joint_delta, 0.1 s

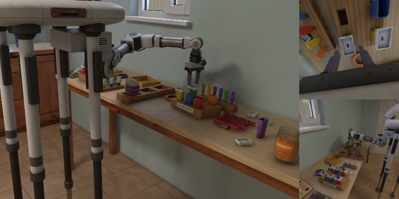R joints -30 104 89 90 76 92 35, 766 -149 999, 0 1 -100, -100 9 0, 50. Torso joints 637. Base. Camera -494 -1172 1407, 64 70 -31, 75 -66 4

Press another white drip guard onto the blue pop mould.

R421519473560477510470500 B500500500
